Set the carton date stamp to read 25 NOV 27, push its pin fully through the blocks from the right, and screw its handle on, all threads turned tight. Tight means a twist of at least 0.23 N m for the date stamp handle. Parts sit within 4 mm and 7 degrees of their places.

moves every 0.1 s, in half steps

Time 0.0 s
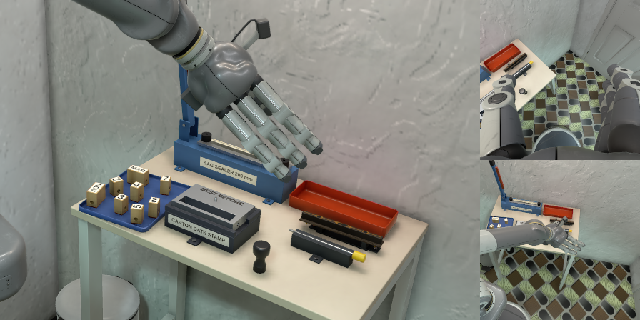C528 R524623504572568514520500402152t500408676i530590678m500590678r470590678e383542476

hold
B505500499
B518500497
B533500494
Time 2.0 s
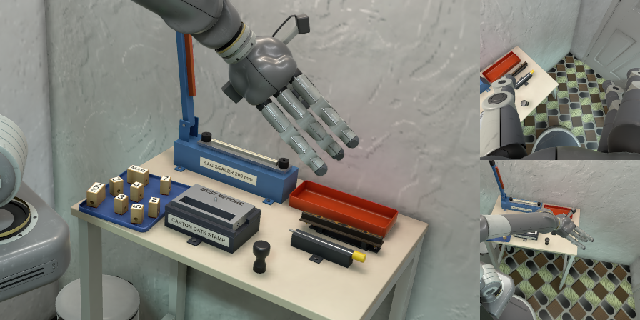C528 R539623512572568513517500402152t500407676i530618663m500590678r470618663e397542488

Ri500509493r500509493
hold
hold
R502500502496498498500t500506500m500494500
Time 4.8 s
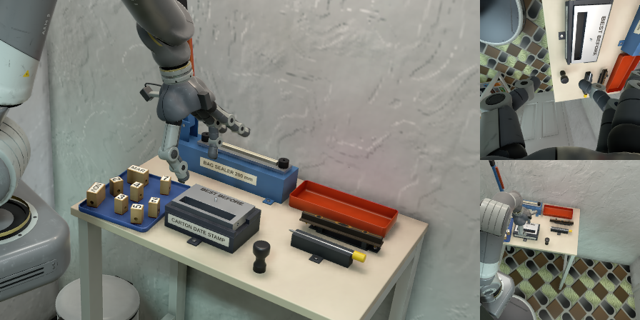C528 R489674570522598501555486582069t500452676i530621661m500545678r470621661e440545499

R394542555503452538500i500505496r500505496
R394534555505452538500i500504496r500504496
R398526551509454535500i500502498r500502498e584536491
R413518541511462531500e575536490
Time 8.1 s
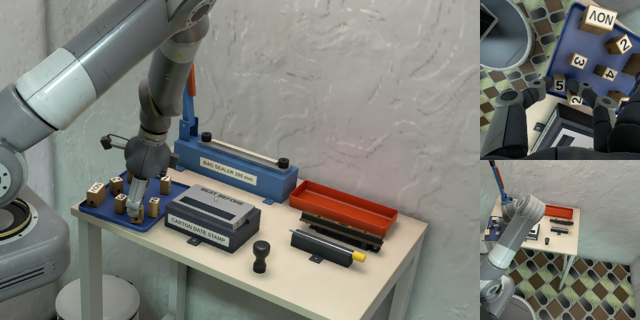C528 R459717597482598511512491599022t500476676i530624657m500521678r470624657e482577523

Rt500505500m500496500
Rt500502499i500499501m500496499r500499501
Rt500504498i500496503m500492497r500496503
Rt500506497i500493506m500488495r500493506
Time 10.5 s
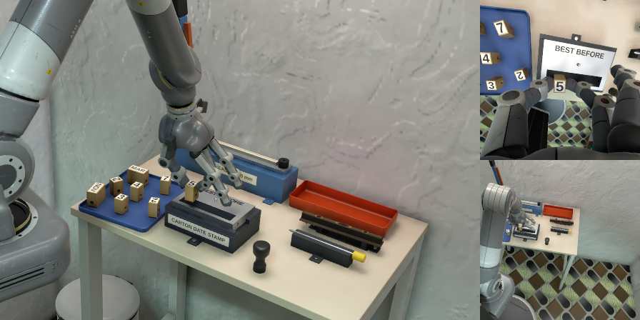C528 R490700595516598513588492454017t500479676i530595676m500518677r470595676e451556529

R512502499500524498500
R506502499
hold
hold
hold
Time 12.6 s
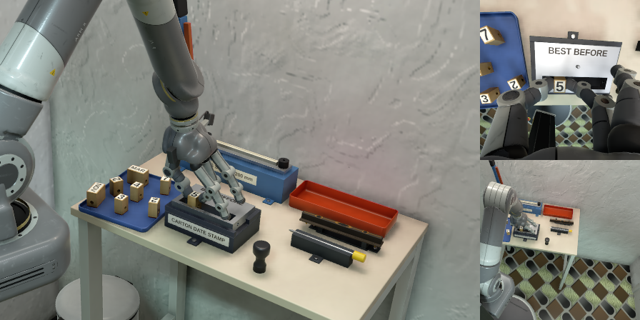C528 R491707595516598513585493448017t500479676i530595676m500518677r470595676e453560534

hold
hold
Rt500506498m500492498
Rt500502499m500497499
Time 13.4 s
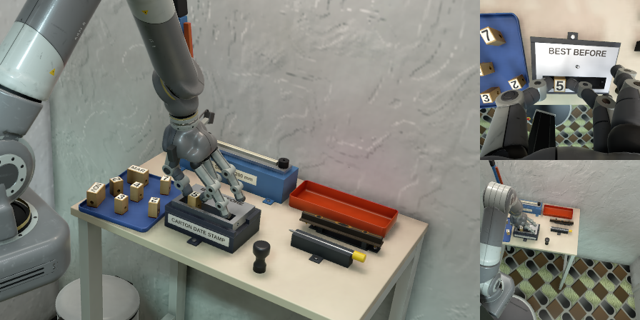C528 R491705595516598513585493448022t500476676i530595676m500521678r470595676e452560533

R493468511504512498500t500496500i500504498m500504500r500504498
R488468519508520495500t500496500i500515492m500504500r500515492
R482482530509526493500i500517491r500517491e461490513
R479496532509532491500i500516490r500516490e454498530
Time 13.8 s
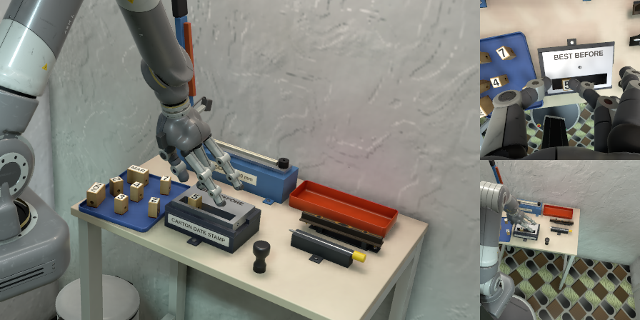C528 R488700600522596516574494434029t500472676i530609669m500525678r470609669e445556533

R479502534511534491500i500515490m500501500r500514490e441502543
R479500536511532489500i500513491m500501500r500513491e434506546
R479500534509530487500i500509493
R481500532507530487500i500504496r500505496
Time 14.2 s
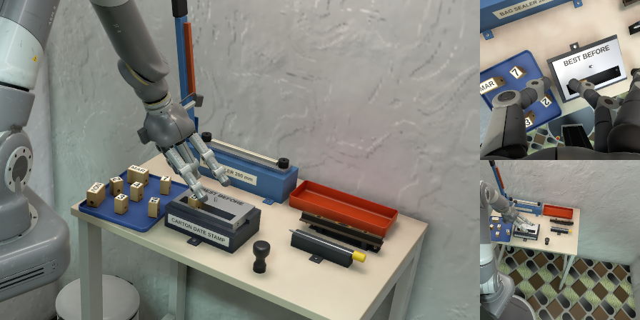C528 R484700608534593516556494417031t500472676i530623658m500526678r470623659e432558543

R481500532507530489500
R481500532507530489500i500501499r500502499
R481500534507532487500
R479504534505532486500
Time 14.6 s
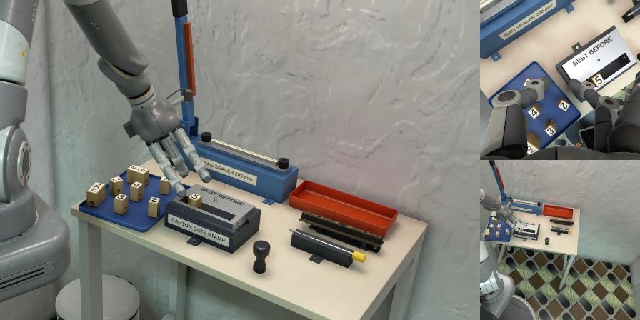C528 R479700615544589512533496406031t500472676i530625657m500526678r470624657e417562552

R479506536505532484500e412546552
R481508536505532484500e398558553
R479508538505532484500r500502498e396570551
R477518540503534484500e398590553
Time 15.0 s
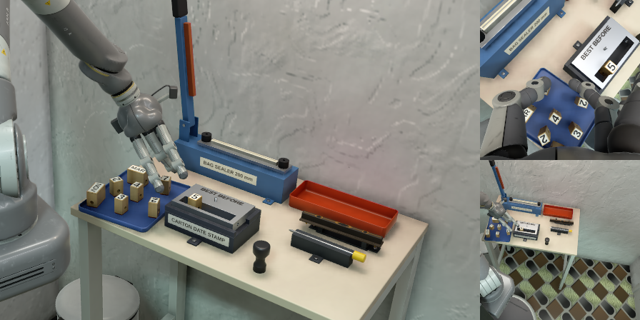C528 R475702623556583502508497400031t500472676i530625657m500526678r470623659e397574562

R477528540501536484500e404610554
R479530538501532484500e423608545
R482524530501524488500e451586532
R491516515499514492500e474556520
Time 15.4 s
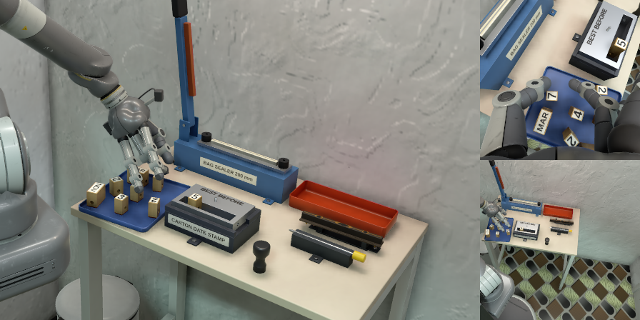C528 R471708630563577489485497401031t500472676i530625657m500526678r470623659e381596572

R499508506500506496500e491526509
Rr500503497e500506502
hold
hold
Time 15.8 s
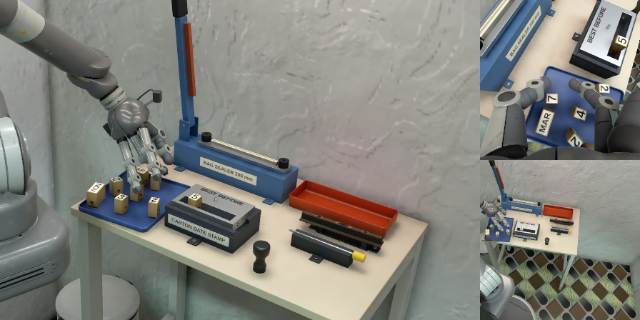C528 R470708630564576487484497401031t500472676i530625657m500526678r470623659e379599573

hold
R500500500501500506500e508492499
R498498502501500516500e522482500
R496498504502502528500e542470500
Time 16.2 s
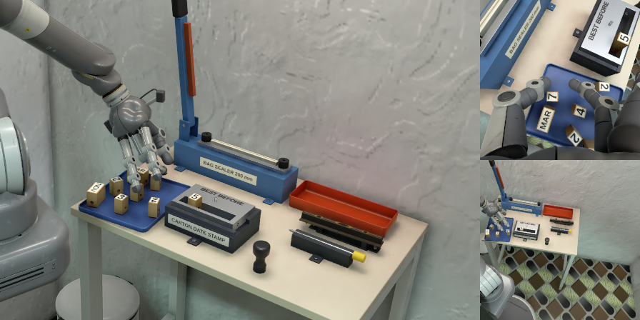C528 R470708631557581488484496401031t500472676i530625657m500526678r470622659e381597573

R495498506503502540500e562462501
R493496511505502554500e587460503
R493496513505502562500e603466503
R495498512505502558500e607476503
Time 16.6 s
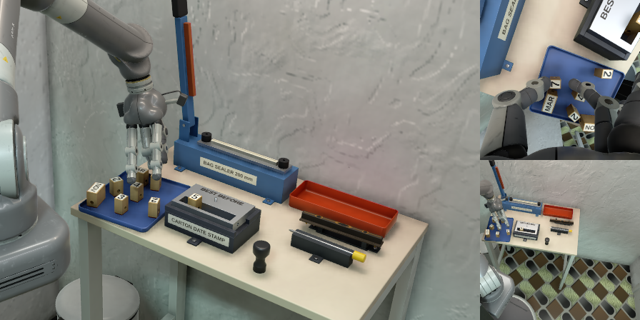C528 R467708633522597489484492402031t500472676i530625657m500526678r470622659e398590574

R495498510504502548500
R495498508505500534500
R496498502504500522500
R498498500501500512500
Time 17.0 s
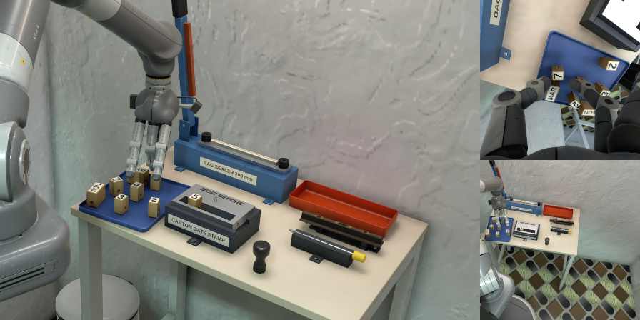C528 R466708634500600491486491401031t500472676i530625657m500526678r470622659e414588574

hold
hold
hold
R500516500
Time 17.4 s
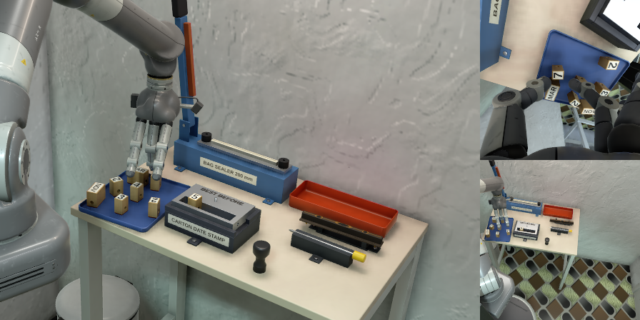C528 R466708635499600491486491401031t500472676i530625657m500526678r470622659e415588574

R500532500
R500540500
R502540500t500504500m500496500r500502498
R502528500t500505500m500495500
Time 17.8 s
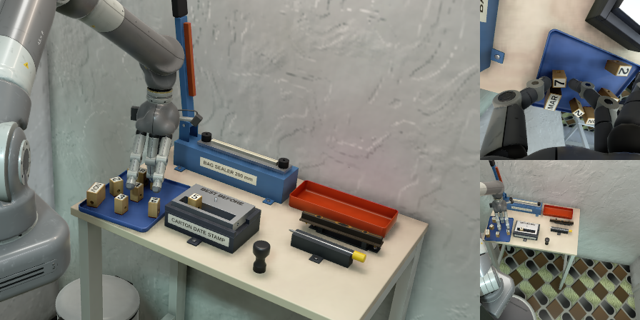C528 R466716635499600491486491401030t500472676i530625657m500525678r470622659e416592577

R500514500
Rt500505500m500495500r500503497
Rt500501499m500497499r500503497
Rt500504498i500495504m500492497r500501499
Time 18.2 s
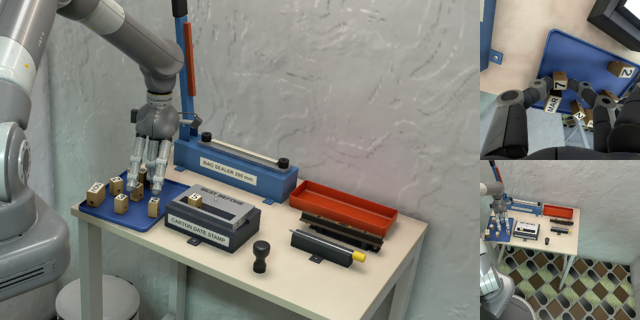C528 R466718635499600491486491401023t500476676i530624657m500522678r470621660e416593577

Rt500506497i500493506m500488495r500496503
R500498500i500493506m500489496r500493506
R500486498t500507498i500492506r500492506
R502468498i500492506r500495504
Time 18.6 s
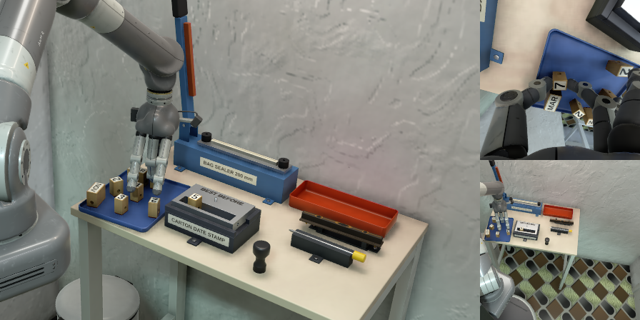C528 R466716635499600491486491401021t500476675i530615665m500520677r470612668e416593577

R504440496i500492506r500496503
R509418489500502500500i500492505r500496503
R524418470500508500500i500492505r500497502
R540432450500512500500i500492505
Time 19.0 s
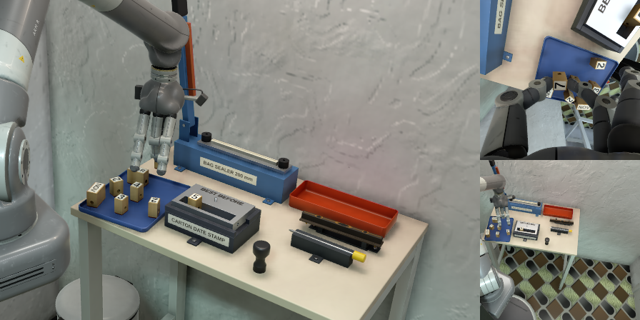C528 R470700630499600492482492402021t500476675i530606671m500520677r470607671e415583571

R562458429498516500500i500492504
R577482409498520502500
R586496398498522502500
R587500394500522500500i500496502
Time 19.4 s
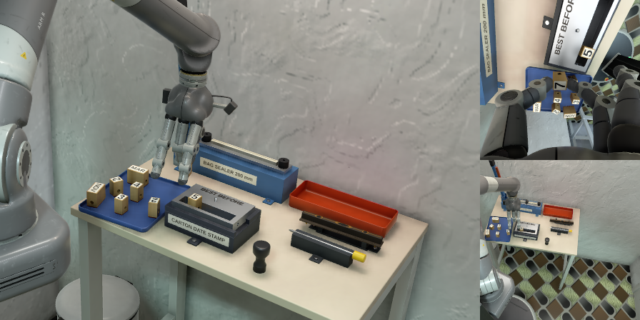C528 R487696610497600492467491406021t500476675i530598675m500520677r470605672e422575565

R587504394500524500500
R584508399498524500500
R575516409498520500500
R560520427500516498500
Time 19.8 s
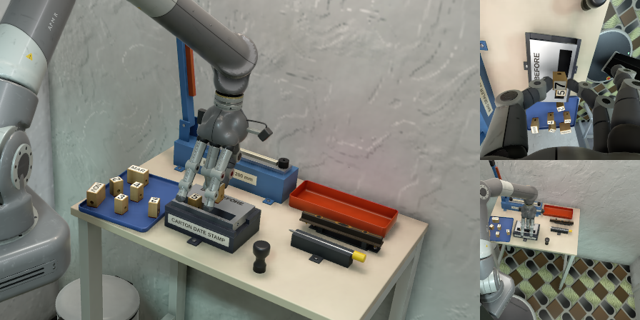C528 R505698589495600492452491413021t500476675i530596676m500520677r470605672e433573561

R542518448500512498500
R524512470
R511506487498502500500
hold
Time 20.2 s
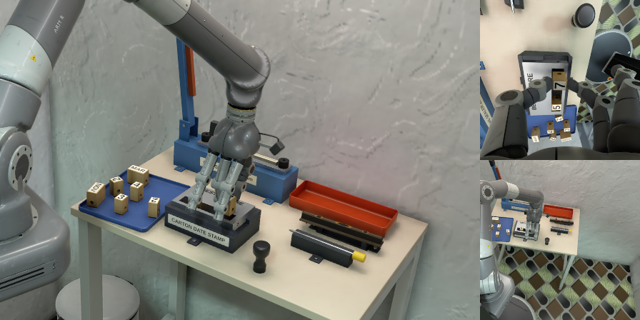C528 R510701583495600492448491415021t500476675i530595676m500520677r470605672e437575561

hold
R500500500500500498500
R502502500502500498500
R502504500502500498500
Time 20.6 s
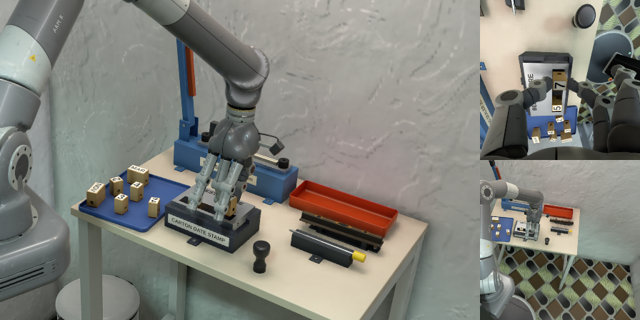C528 R510701583496600493448492415021t500476675i530595676m500520677r470605672e437575561

R502506498
R500508498
R500508500
R500508500
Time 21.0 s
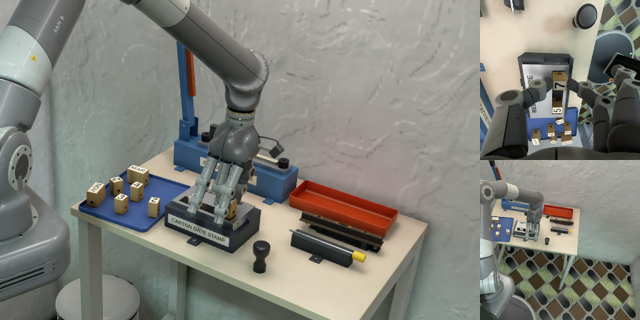C528 R510703583496600493448492415021t500476675i530595676m500520677r470605672e437575561

R500508500
R500508500
R500508500
R502508498
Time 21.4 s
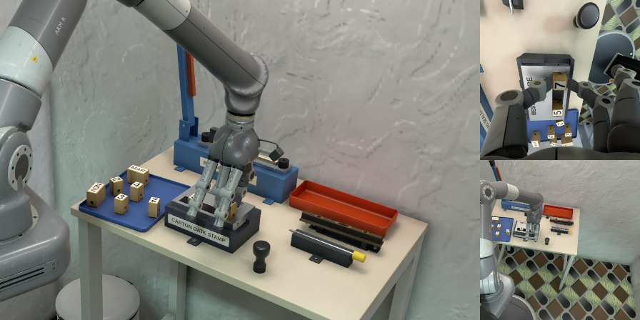C528 R510705583496600493448492415021t500476675i530595676m500520677r470605672e438576562

R502508498
R502508498
R500508500
R500508500
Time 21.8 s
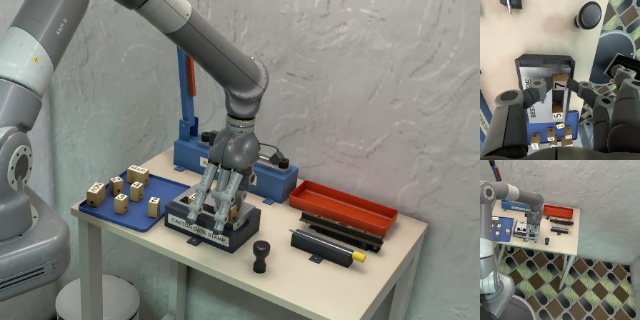C528 R510706583496600493448492415021t500476675i530595676m500520677r470605672e439577562

hold
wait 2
Rt500504499m500495499r500501499
Rt500499500m500499500r500501500
Rt500498500m500501500r500501500
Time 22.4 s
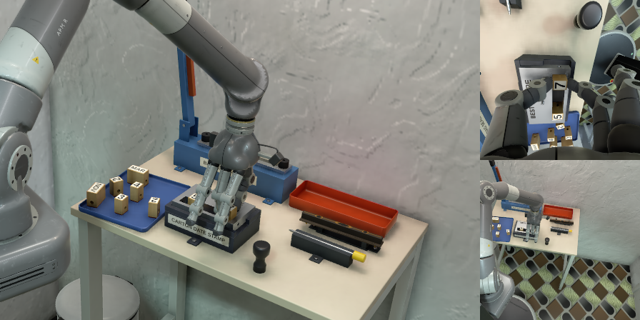C528 R510707583496600493448492415022t500476675i530595676m500521678r470604673e439578563

Rt500497500m500503500
R500490500
R498478500
R490470505500498496500t500499500i500512494m500502500r500508494
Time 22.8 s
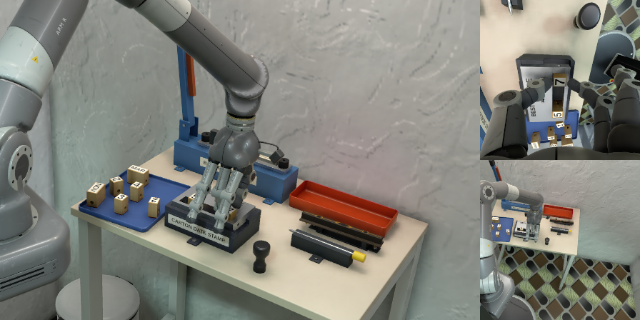C528 R510704583496600493448492415027t500473675i530595676m500524678r470605673e438576562

R477470512495494492500t500499500i500517491r500512492
R460482521491490485500t500499500i500518489m500502500r500516488
R446494529490488479500i500513491r500515489
R435500534488484475500t500499500i500509493r500508493e406492508
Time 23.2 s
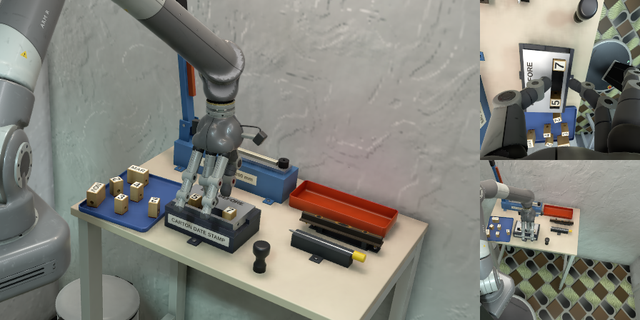C528 R502700587508599488453493412030t500472676i530614666m500526678r470617664e424573562

R429500534488482471500i500510492r500505496
R427502536488482471500r500505496
R425504536490482471500
R423506537489482469500i500502498r500502498
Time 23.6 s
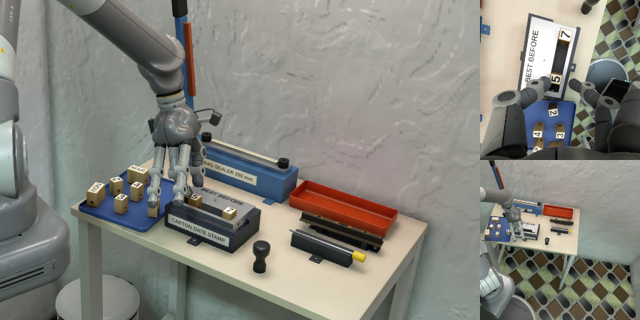C528 R487701595531594483465495407031t500472676i530623658m500526678r470624658e400575564

R421514537491482467500
R425524536491482467500r500502498
R434534532494484470500r500503497e369594499
R452534524496486478500e391594495
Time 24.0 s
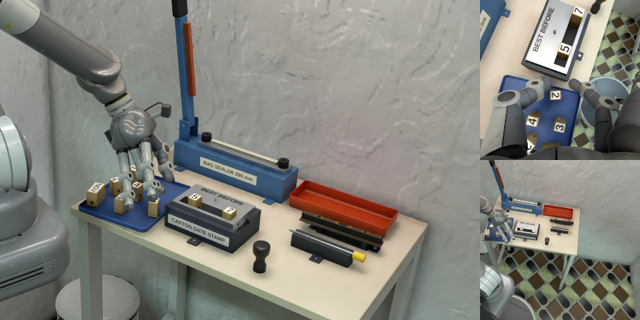C528 R471705602555582484476497403031t500472676i530624657m500526678r470622659e370591564

R469524515497490486500e429570494
R485514507r500504496e461540495
R496506502500498498500e488514499
R500502500
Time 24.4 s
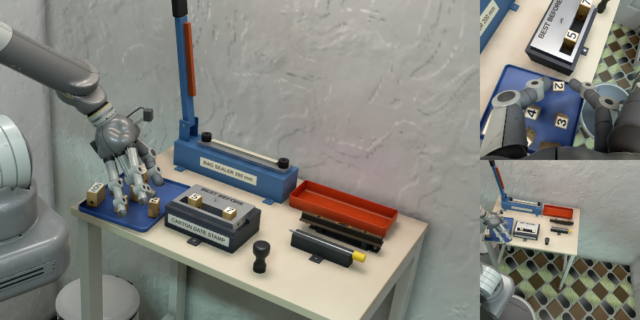C528 R467709605561578486481497402031t500472676i530624657m500526678r470622659e359602563

hold
hold
R500516498
R498530498
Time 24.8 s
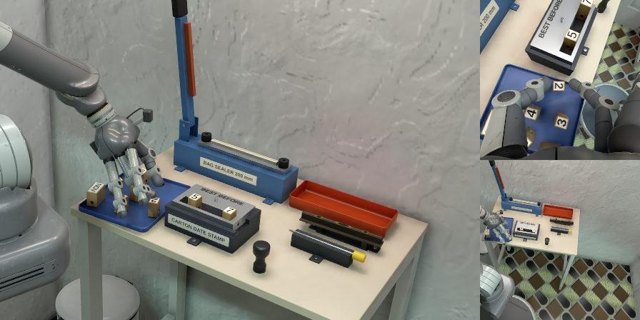C528 R466710604561578486481497402031t500472676i530624657m500526678r470622659e359602563

R500538500e493534511
R500538500t500504500m500496500r500503498e491542511
R500528500m500495500e493530507
R500514500t500504500
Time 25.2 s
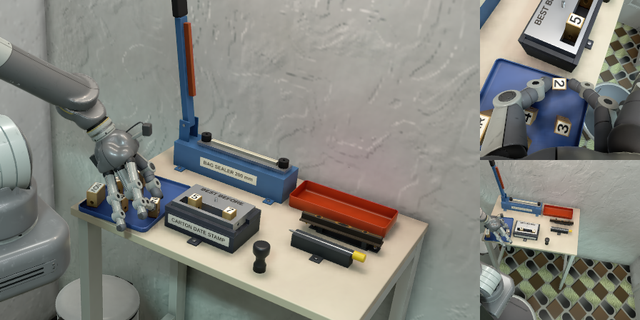C528 R466718604561578485481497402026t500474676i530624657m500523678r470623658e358610565

Rt500504500m500495500
Rt500499500m500499500
Rt500502499i500498501m500495498r500499501
Rt500505498i500493506m500491496r500493506
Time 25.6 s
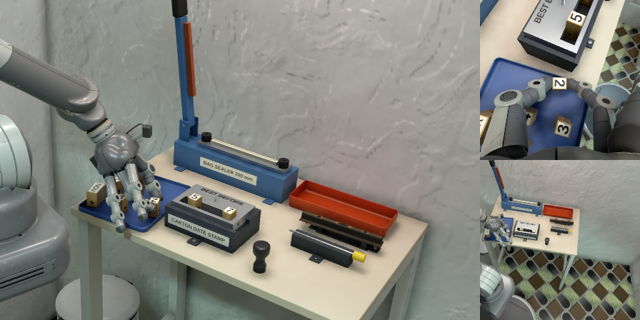C528 R466718604561578486481497402023t500475676i530623658m500521678r470624657e358610565

R500498500t500508498i500493506m500489496
R500486500i500492506r500492506
R500470500i500492506r500492506
R502446498500498500500t500507498i500492506r500492506
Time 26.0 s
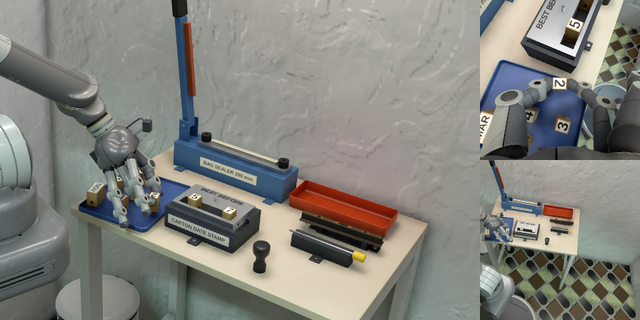C528 R466714604561578486481497402021t500476676i530613666m500520677r470614665e358608564

R502426498500494498500i500492505r500492505
R504422496500484496500i500492505r500492505
R505430494499470494500i500492505r500492505
R509454491499456490500i500492505r500492505e478456454
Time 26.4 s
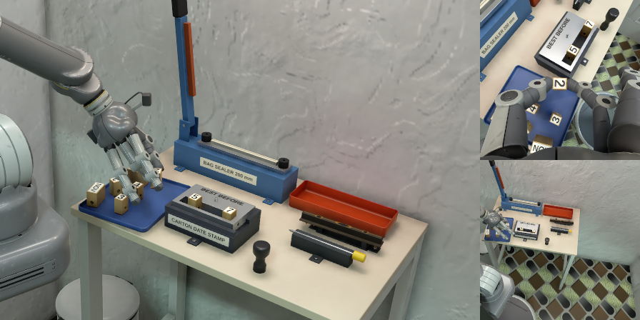C528 R467698604565576497499498400021t500476675i530604672m500520677r470605671e355596556

R513478491501448488500i500492504r500492505e483466459
R513492491503448488500e509452469
R513498491503450488500
R515502489503452490500i500497501r500499500
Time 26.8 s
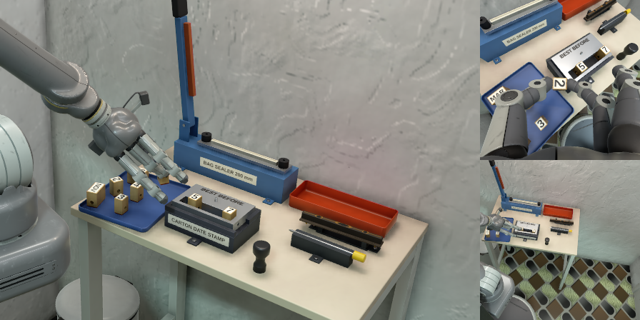C528 R471696602567570525537497407021t500476675i530597675m500520677r470598675e358584549

R515502489503450492500
R515502491503450494500
R515500493504448496500r500498501
R515500493504448498500
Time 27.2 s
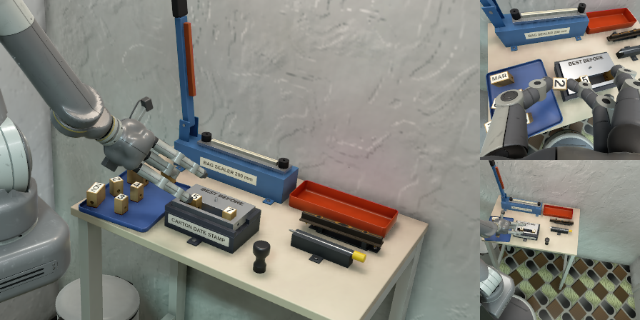C528 R474696601556566550570496428021t500476675i530595676m500520677r470597676e381569550

R515500493504448500500e620470514
R518502495504450500500
R518502495502448502500
R519500492500444502500e613500513
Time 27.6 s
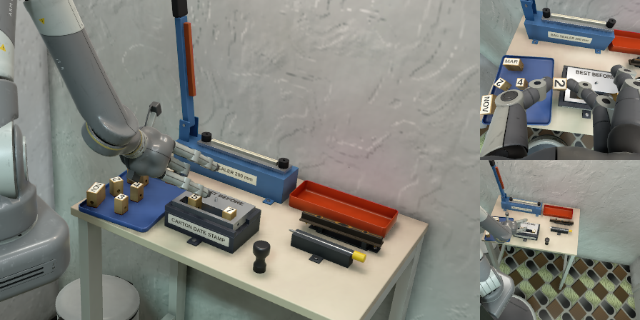C528 R476696601532564569592497461021t500476675i530595676m500520677r470596676e405564553

R521500490500440502500e605510513
R521502490498438502500e600520516
R525502492494434502500e592526516
R530504494490430501500e584534519
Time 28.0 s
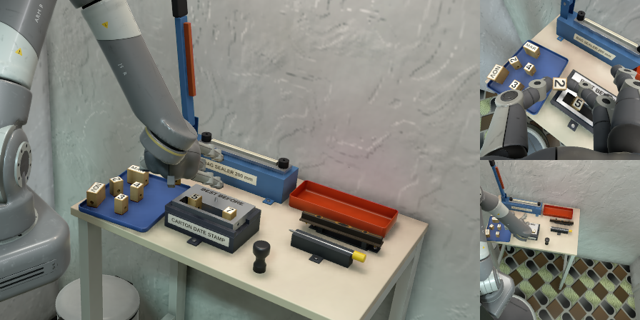C528 R480696599496566575600497508021t500476675i530595676m500520677r470596676e426568557

R532506493488426499500e576544524
R530506494488424497500e564550527
R530506494485422493500e552552528
R528506494485428491500e540548525
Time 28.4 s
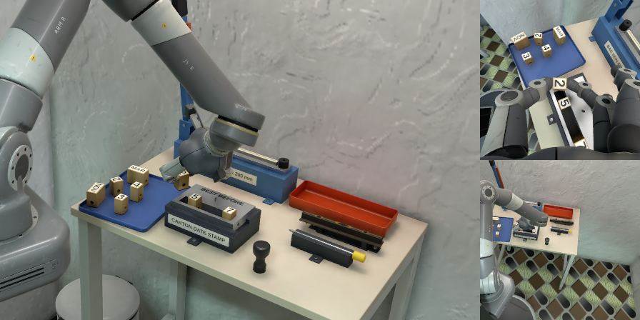C528 R485697598460573555578496562021t500476675i530595676m500520677r470596676e439577562

R522504496489440491500e526540522
R514504499493454493500
R510502501496472494500
R506500501498486496500
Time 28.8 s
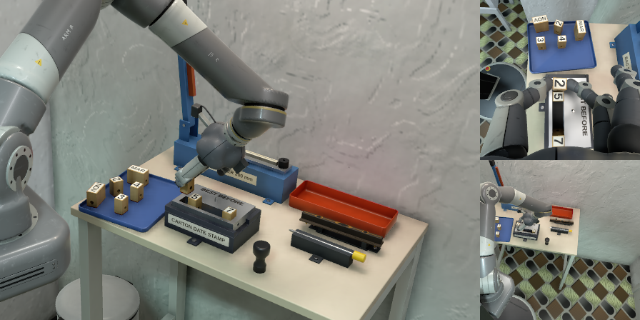C528 R488698597449578537556497583021t500476675i530595676m500520677r470596676e444584566

hold
R500500500500498500500
hold
hold
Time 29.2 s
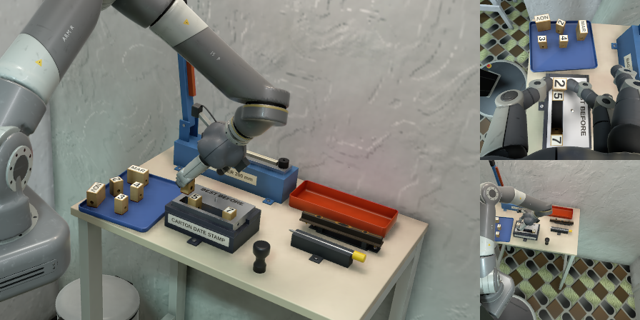C528 R488698597449578536554497584021t500476675i530595676m500520677r470596676e444585566

R498502500
R498504498498498502500
R500506498498496502500
R502508498
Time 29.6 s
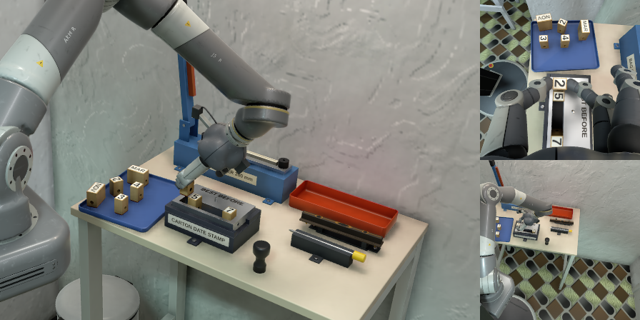C528 R488698597448578534553498585021t500476675i530595676m500520677r470596676e445586567

R500510498500498500500
R500510500
R500510500
R500510500
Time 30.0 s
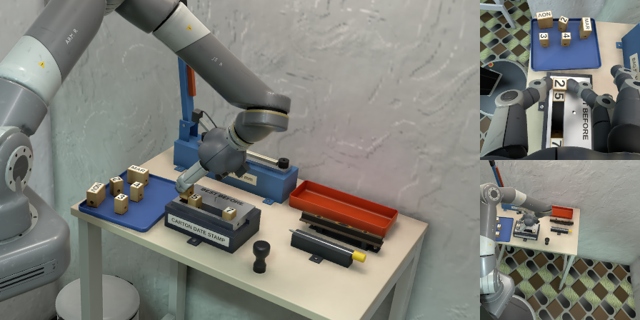C528 R487701597447578534552498585021t500476675i530595676m500520677r470596676e445587567

R500510500
R500510500
R500510500
R500510500
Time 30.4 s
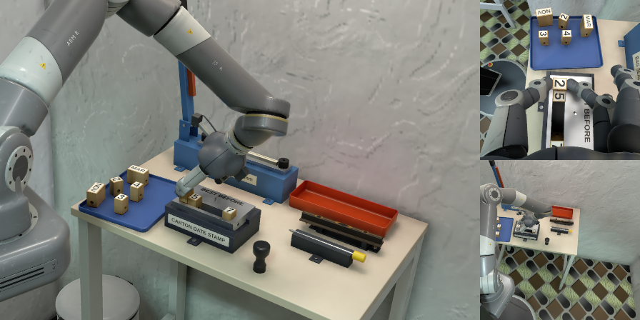C528 R487703597447578534552498585021t500476675i530595676m500520677r470596676e446589568

R500510500
R500508500
R500508500
R500510500
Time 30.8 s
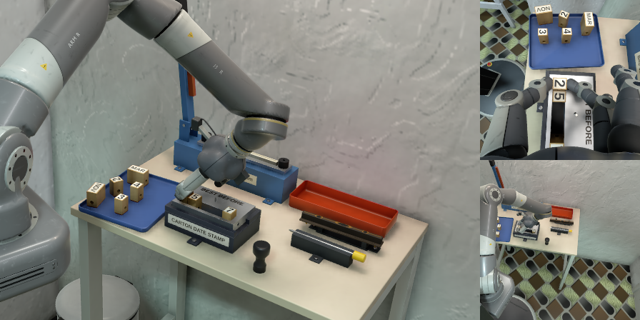C528 R487705597447578534552498585021t500476675i530595676m500520677r470596676e447590569

R500510500
R498508500
R498508500
R500508498
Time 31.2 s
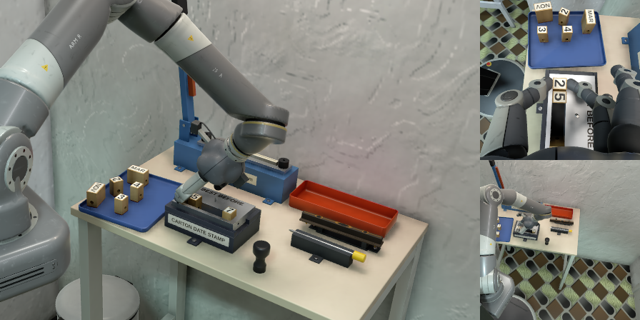C528 R487708597447578534552498585021t500476675i530595676m500520677r470596676e447591569

R500506500
R500504500t500507497m500491497r500499500
Re496506504
hold
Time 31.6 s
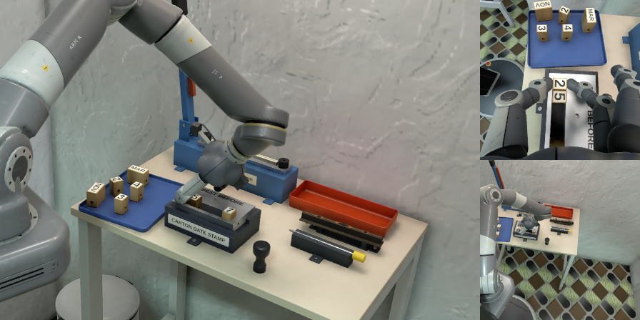C528 R487708597447578534552498585021t500477675i530595676m500521677r470594677e447592570

hold
Rt500504499m500495499
Rt500501500m500499500
Rt500499500m500501500
R500498500t500497500m500503500
